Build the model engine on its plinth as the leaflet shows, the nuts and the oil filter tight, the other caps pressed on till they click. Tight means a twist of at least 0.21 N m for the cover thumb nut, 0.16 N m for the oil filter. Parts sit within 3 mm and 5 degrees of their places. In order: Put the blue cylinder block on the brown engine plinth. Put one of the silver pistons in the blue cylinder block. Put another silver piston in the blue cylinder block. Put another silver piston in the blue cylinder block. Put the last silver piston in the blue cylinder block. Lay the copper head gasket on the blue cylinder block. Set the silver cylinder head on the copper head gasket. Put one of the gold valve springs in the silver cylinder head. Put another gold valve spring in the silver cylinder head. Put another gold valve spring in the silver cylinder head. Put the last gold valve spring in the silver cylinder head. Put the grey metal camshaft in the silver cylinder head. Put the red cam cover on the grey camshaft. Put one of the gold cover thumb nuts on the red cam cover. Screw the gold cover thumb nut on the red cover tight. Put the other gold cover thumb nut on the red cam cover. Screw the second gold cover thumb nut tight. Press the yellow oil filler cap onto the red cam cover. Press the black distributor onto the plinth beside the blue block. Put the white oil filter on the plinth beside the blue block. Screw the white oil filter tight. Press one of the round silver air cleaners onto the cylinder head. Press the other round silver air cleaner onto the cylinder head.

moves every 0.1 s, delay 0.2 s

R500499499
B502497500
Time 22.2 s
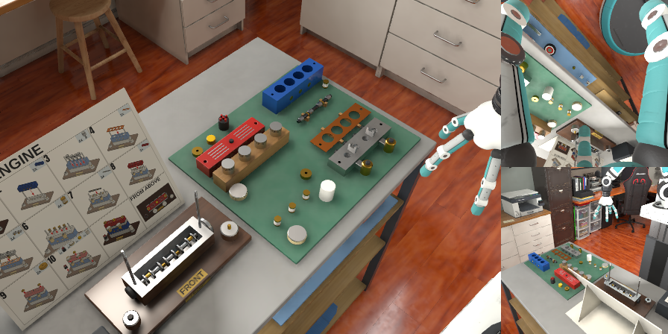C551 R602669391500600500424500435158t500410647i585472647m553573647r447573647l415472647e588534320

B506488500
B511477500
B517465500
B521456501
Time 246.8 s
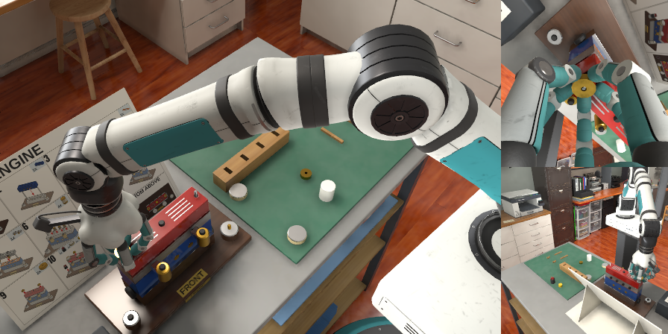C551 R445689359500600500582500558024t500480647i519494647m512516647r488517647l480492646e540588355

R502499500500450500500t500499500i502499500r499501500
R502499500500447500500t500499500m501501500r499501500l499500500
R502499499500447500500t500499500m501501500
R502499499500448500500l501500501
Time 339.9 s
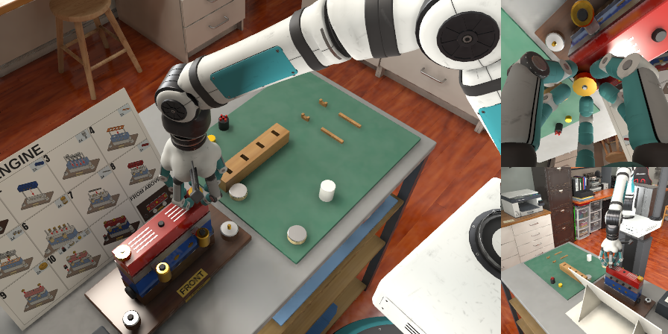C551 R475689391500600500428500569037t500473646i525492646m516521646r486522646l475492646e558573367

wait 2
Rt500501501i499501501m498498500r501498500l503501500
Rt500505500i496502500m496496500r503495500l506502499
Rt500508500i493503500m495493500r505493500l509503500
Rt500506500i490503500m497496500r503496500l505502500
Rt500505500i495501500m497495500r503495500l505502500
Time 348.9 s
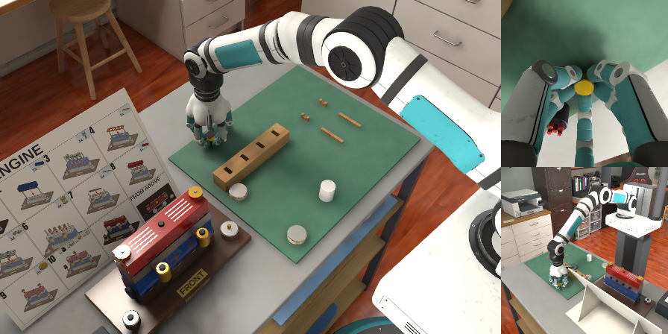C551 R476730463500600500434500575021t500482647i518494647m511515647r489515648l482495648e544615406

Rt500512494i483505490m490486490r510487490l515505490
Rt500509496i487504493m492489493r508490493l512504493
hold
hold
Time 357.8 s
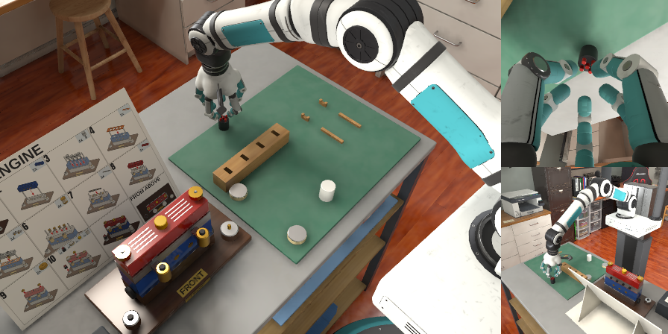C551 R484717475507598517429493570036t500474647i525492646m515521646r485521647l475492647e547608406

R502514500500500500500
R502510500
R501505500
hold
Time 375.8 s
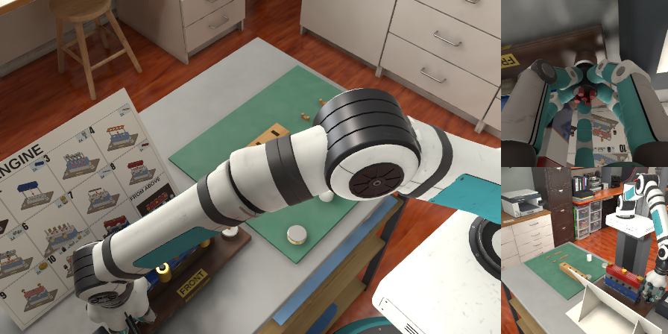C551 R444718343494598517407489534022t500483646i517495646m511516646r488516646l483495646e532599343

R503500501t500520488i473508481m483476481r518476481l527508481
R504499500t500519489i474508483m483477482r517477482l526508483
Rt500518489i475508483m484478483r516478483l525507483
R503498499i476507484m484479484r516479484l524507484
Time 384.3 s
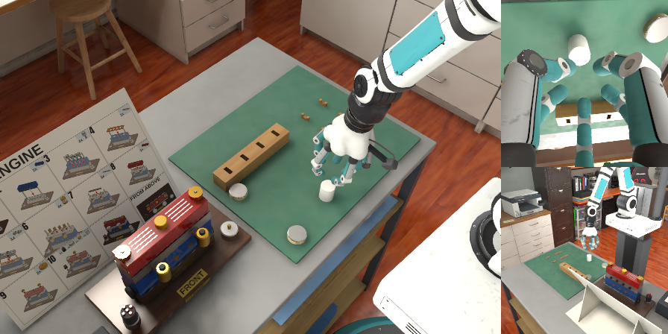C551 R546707421482598503403481515041t500472646i527491647m517523647r483523646l472491646e591560374

R501525501500500501500
R501527501
R501523500
R501518500
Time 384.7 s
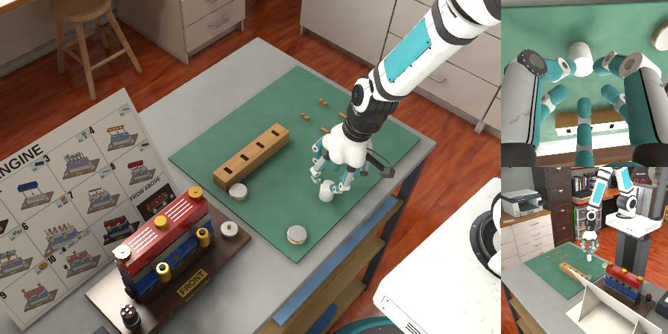C551 R546717421481598503403481515041t500472646i527491647m517523647r483523646l472491646e585564382

R501514500
R502510500
R502505499
hold
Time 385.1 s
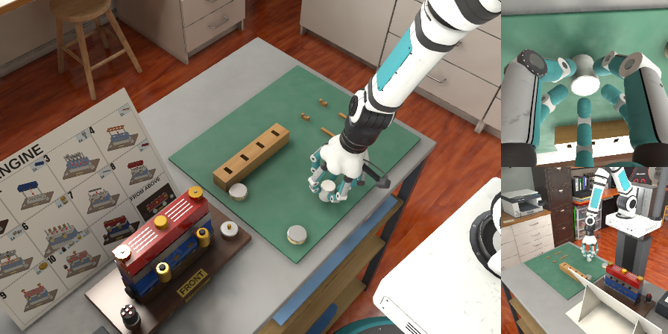C551 R546724421481598503403481514041t500472646i527491647m517523647r483523646l472491646e581568388

hold
Rt500501501i498500500m499499500r501499500l501500500
Rt500504501i494502500m497496500r503496500l505501500
Rt500508500i491503500m495493500r505494500l508502500
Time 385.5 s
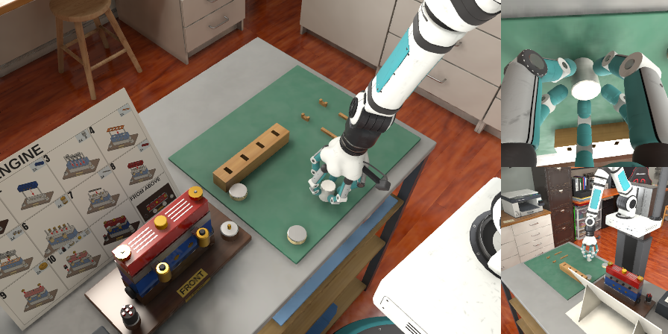C551 R546724421481598503403481515040t500472647i526491647m517523647r483523646l473491646e581568388

Rt500507500i494502500m493491500r506492500l510503500
R501499500t500506500m496495500r501498500l505502500
Rt500504498i494502497m497496497r503496498l504502498
Rt500509494i486504492m492490492r507491493l511504493
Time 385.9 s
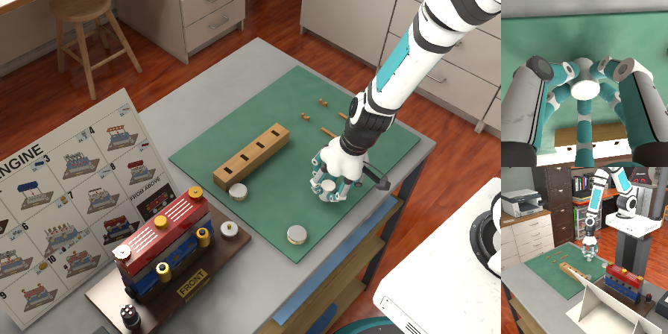C551 R546724421481598503403481515031t500477648i522493648m514519649r486519648l478493648e581568388

Rt500513492i481506489m488484488r511485489l517506489
Ri481506489r512485489l518506489
Ri482506490r511486491
Rt500513493
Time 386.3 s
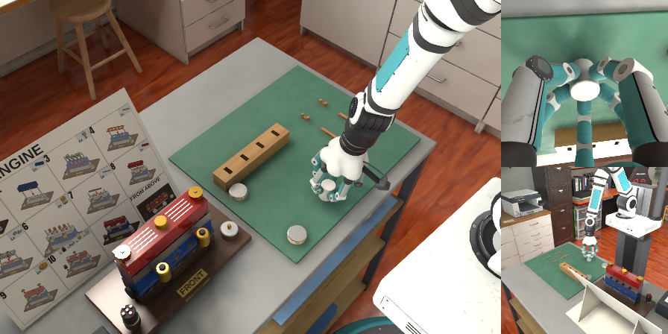C551 R546724421481598503403481515028t500478646i520493647m513518646r487518646l479493646e581568388

Rl517505491
hold
R501498499
R499490499
R495480497500499500500
R483473491500496500500
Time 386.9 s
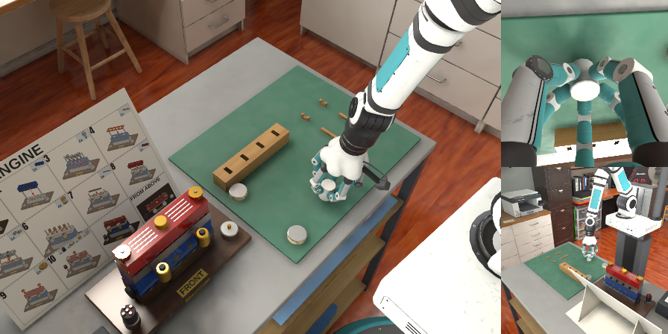C551 R545721421481598503403481514028t500478646i520493647m513518646r487518646l479493646e582567387

R470472484500492500500
R458475479500489500500
R451480476500488500500
R447485474500488500500
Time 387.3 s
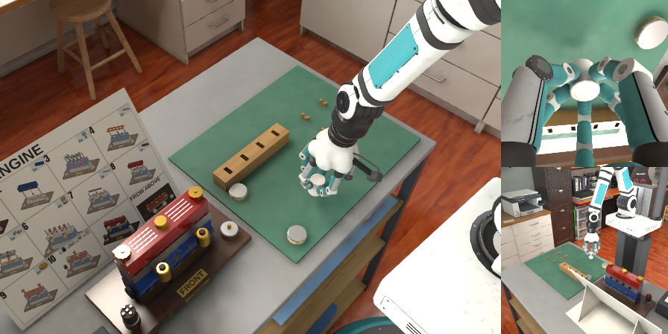C551 R531710413481598501402481502028t500478646i520493647m513518646r487518646l479493646e583563377

R446489473500487500500l518504490
R446493473499487501500
R447497474499487501500
R452501476499488501500
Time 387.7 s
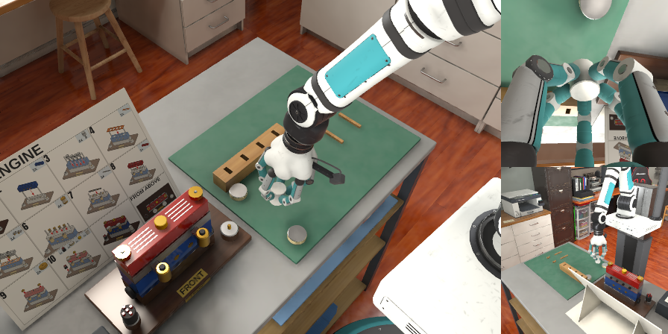C551 R507707402482598498403482484028t500478646i520493647m513518646r487518646l479493646e575565372

R459504480499490501500
R472507486499493501500
R484509492500496502500
R494506496
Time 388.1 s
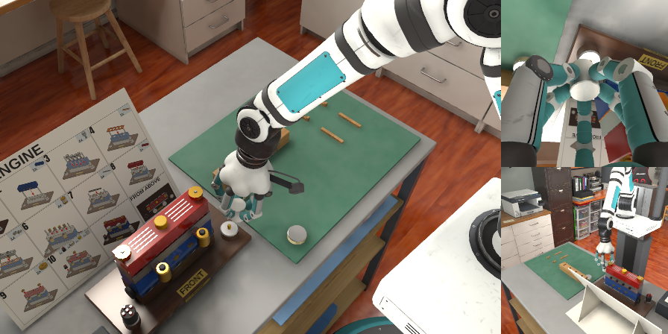C551 R491709394482598495406482471028t500478646i520493647m513518646r486518646l479493646e564570371

R499501499500499501500
hold
hold
hold
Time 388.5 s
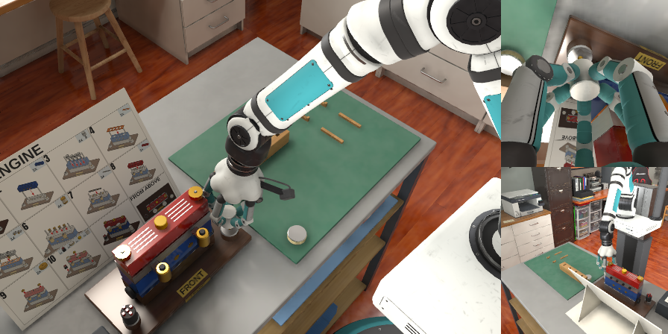C551 R490710393481598495407481470028t500478646i520493647m513518646r486518646l479493646e563571371

R502499500
hold
R503499500
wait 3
R501499500m490485490r510486492
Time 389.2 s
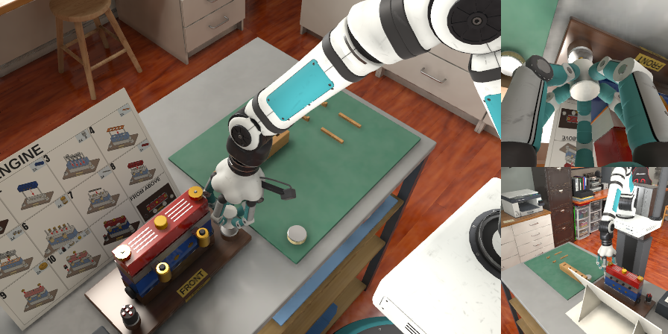C551 R490710394481598495407481470028t500478646i520493647m513518646r486518646l479493646e563571371

R501501500499501500500
R501503500
R502504500
R502504500
R502503500
R501503500
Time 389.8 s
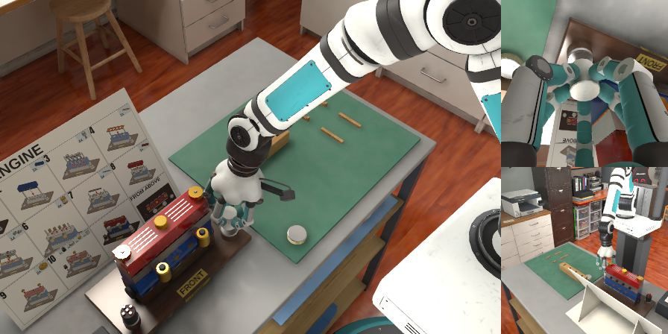C551 R490712393481598494406481471028t500478646i520493647m513518646r486518646l479493646e561572372

R501503500
R501503500
R501503500
R502502500
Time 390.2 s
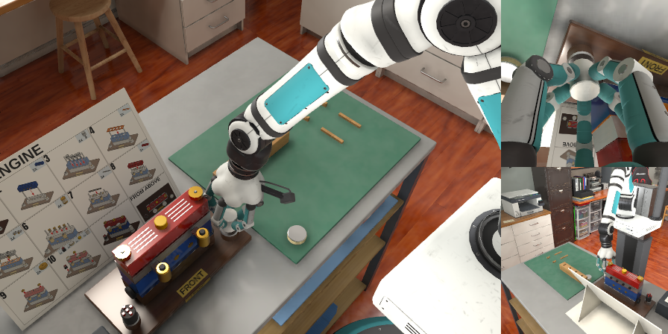C551 R490714394481598494406480471028t500478646i520493647m513518646r486518646l479493646e560573372

hold
hold
R501499500
hold
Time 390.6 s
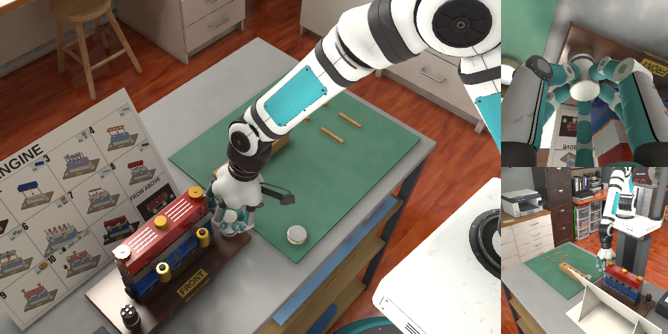C551 R490715394481598494406480471028t500478646i520493647m513518646r486518646l479493646e560573373

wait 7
Rt500508497i489503495m494490495r506491495l511502495
Rt500501499i498501499m499498499r501498499l502500499
Rt500499500i501500500m500501500r500501500l499500500
hold
Rt500499500m500500499r499500500
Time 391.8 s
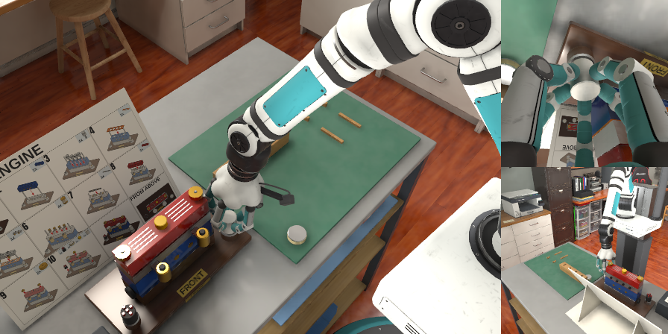C551 R490715394482598494406481471032t500477646i522493647m514520647r486520647l477493646e560573373

Ri500500499r499500500l499499500
Rt500496499i503498499m502503499r497503499l496498499
Rt500497500i504498500
Rt500498500r499502500l498499500
Rt500499500
R502500499499500502500t500499500l499500501
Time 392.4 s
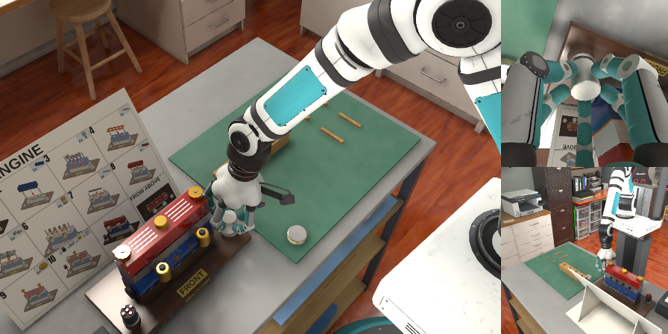C551 R490715394481598494406480471039t500473646i526492647m516523646r483523646l474491646e560573373

R502502499497499507500
R503503501496499511500
R503502501496500512500
R503502501497500511500
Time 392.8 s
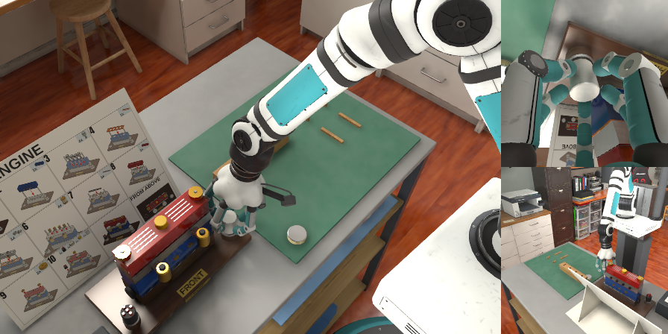C551 R490716393475596491408474471040t500472646i527492647m517523646r483523647l473491646e561573374

R503502500497499511500
R503503500496499511500
R502503501496500511500
R502502501497500511500i499500500r500499500
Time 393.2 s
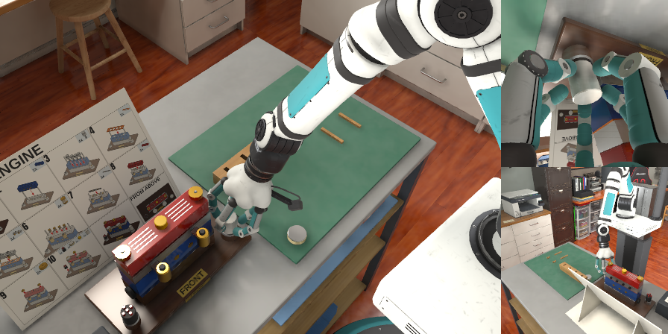C551 R491717393460591486414458472040t500472646i527492647m517523646r483523647l473491646e562573378

R502501501505487511500t500503501i495501500m498497501r502497500l504501500
R501499501517470510500t500504501m496494501r503496500
R501499500517472507500t500505500i495502500m497496500r503496500l505502500
R501499499508487503500t500500499i499500499m500500499r501500499l505502500
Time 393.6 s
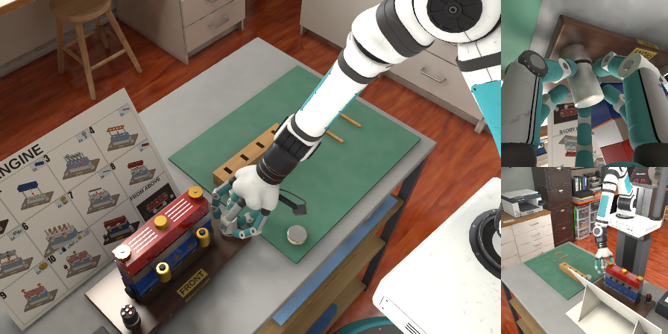C551 R491718394449584483426446460038t500474647i524492647m516522647r484522647l475492647e562574381

Rt500500499l505502500
Rt500505498i494501498m497494498r506496497l503501498
Rt500507498i492501497m495493497r507494497l503501497
R501499499492512498500r506494498
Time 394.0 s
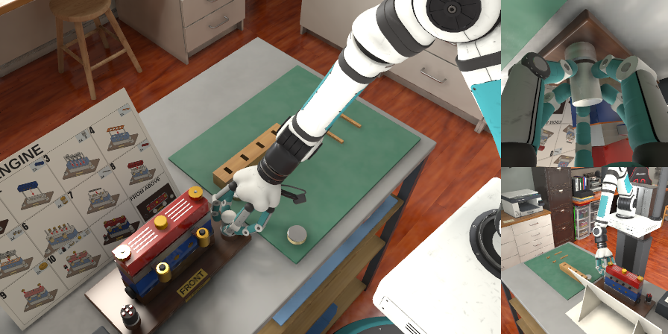C551 R491718394449584483437449441036t500474647i524493647m515520647r483521647l478493647e562574381

R501499500481530494500t500505498i493501498m496495498l504502498
R501499500475541492500i494502498l504501499
R501499500473544491500i495503498m493495497r503494497l504500499
R501498500473544491500
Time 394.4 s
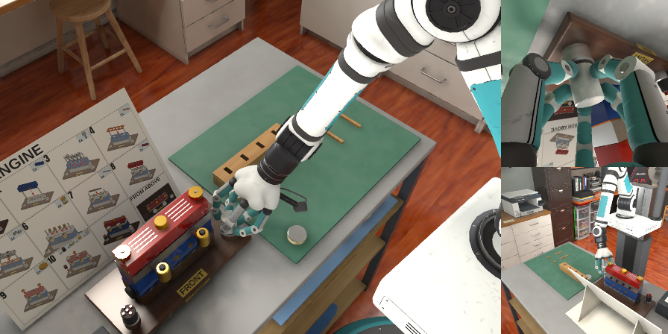C551 R491718394449584483416447490035t500475647i522492647m517520648r485521647l478494646e562574381

R501499500473544491500t500504499i496504498m491495496r501494498l505499499
R501499500472544492500
R501499500472544492500i496505497r501497499l506497498
R501498500472544492500i495504497r501499500l507499498
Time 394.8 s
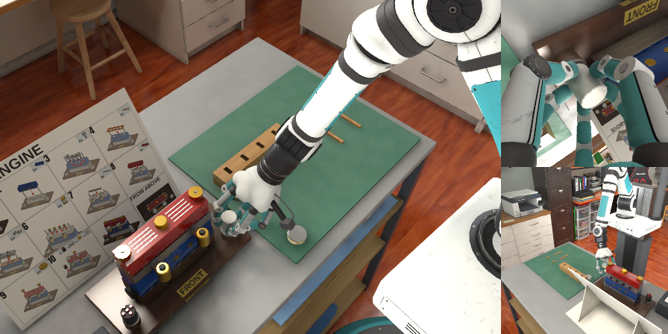C551 R491718394449584483424464554033t500476647i522493647m518520648r485518646l477493647e562574381

R501499500473544492500
R501499500473543491500r502500500
R501499500472543491500r502499499
R501499500472544492500
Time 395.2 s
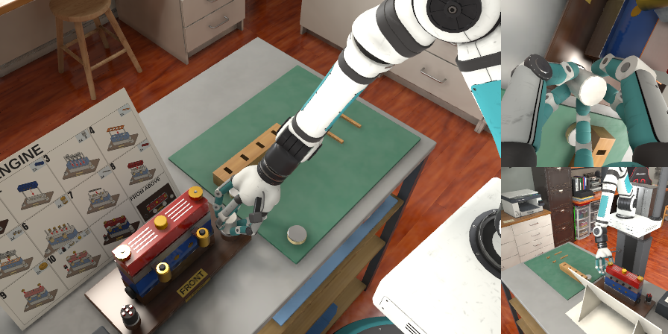C551 R491718394449584483473503596031t500476647i525492648m514520647r485519647l476493647e562574380

R502498500473544492500i492505496m496496498r502496499l507500497
R502498500473544492500
R502499500472544491500m499497499r501494498l507503496
R501499499472544491500
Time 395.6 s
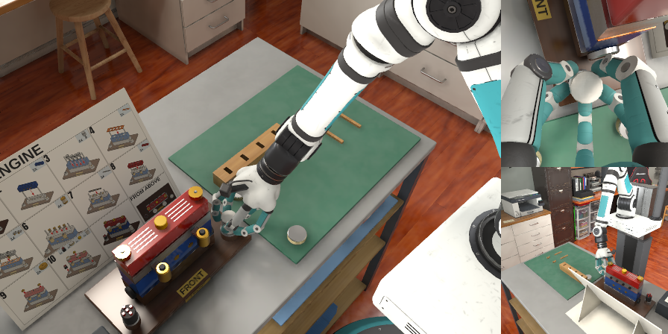C551 R491718394449584483538540583033t500474648i524493648m512519646r486522647l478490647e562574380

R501499499473544492500i493502497m500497499l505503497
R501499500473544492500
R501499500472544492500
R501500500472544492500i495501499m496497499r501495499l505501498
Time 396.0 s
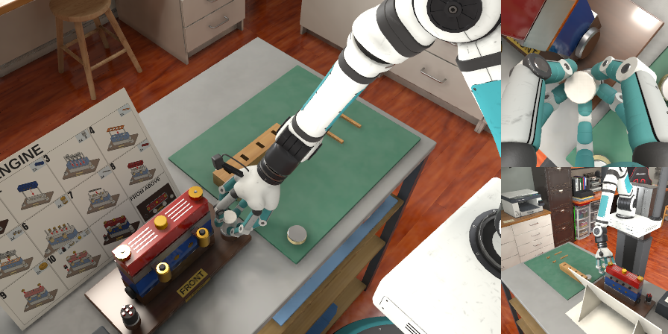C551 R491718394449584483581554522034t500472648i522494646m515519646r485520647l478492646e562574380

R501500500472544491500m494498499l507499498
R500500499472544491500
R500499499472544492500
R500499499473544492500m492497498r501497498
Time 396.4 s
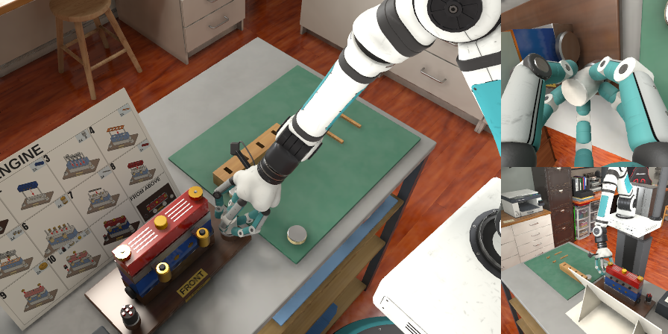C551 R491718394449585483577536448033t500475647i521494646m516519646r485518647l474493648e562574381

R500499500473544492500t500502499i498501499m496498499r501498499l506499498
R500499500472544492500t500499501i499501500m501499500r500499500l501500500
R500499500477535494500t500498501i499501500m502499500r500499500l500499500
R501499500497504500500t500497500i499501499m502500499r500500499
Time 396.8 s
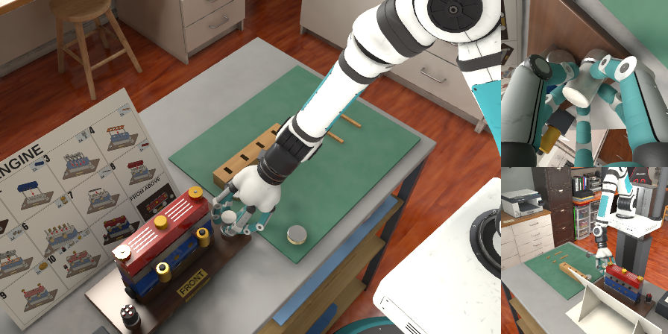C551 R491718394449584483528498404033t500476647i523492647m515520647r484520648l473494648e562574381

R501499499516473506500i499502499m502501499r500499499l499499499
R501499499525458509500t500498500i500501499r500500499l498500499
R501499500527456510500t500496500i501499499m503503500r498502499l496499499
R501499501527456510500t500497500i501498499m502502500r498502500
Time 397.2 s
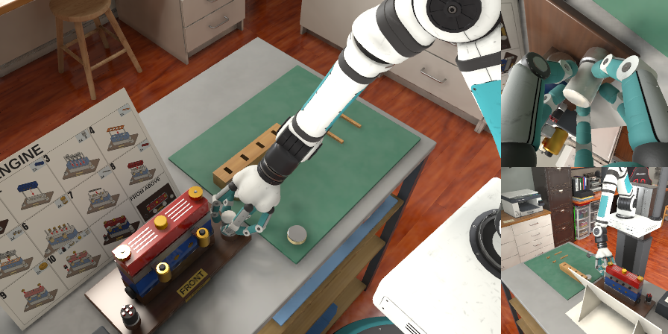C551 R491718394449584483556517419037t500473647i525494647m517520646r484520647l471492648e562574381

R501499500527456509500i501498499m501501500
R501499500527456509500i502498500m499501500r500502500l501500500
R501499500527456510500r500501500
R502499500527456510500t500501500i501500501r501501500l503500500
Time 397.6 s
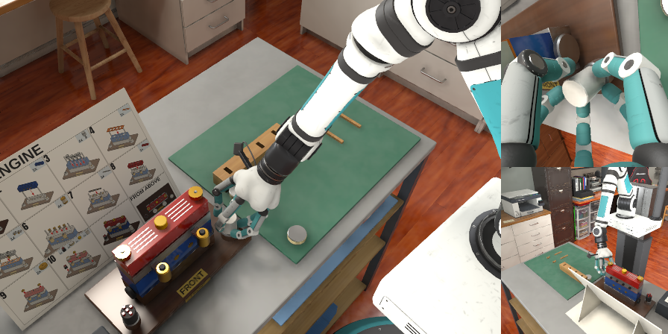C551 R491718394449584483586548482042t500471647i527491646m518522646r482523647l470492647e562574381

R502499500527457509500
R501499500527457509500m499500500
R501499499526456509500
R502499500526456509500
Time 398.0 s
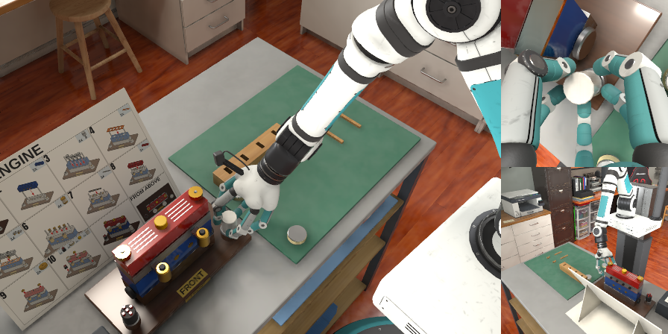C551 R491718394448584483571553547042t500471647i527491647m517523646r483523647l472492647e562574381

R502499500527456510500
R501499500527457510500
R501499500527457509500
R501499500527456509500
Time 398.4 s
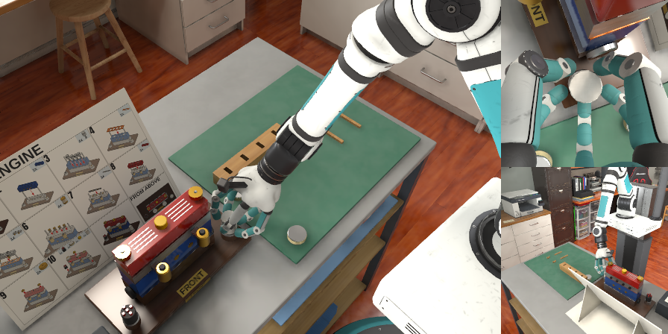C551 R491718394448584483516530594041t500471647i527492647m517523646r483523647l472492647e562574381

R502499500527456509500l501500499
R502499500527456509500
R501499500527456509500
R501499500527457510500
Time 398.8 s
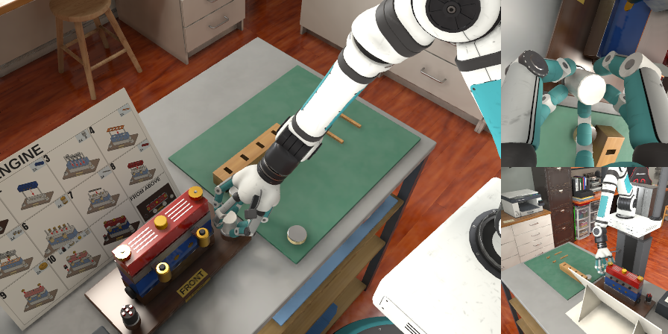C551 R491718394449584483452489587041t500471647i528492647m517523646r483523647l473492647e562574381

R501499499526457510500
R502499499527456509500
R502499500527456509500
R502499500527457509500t500502499i498500499r501499499
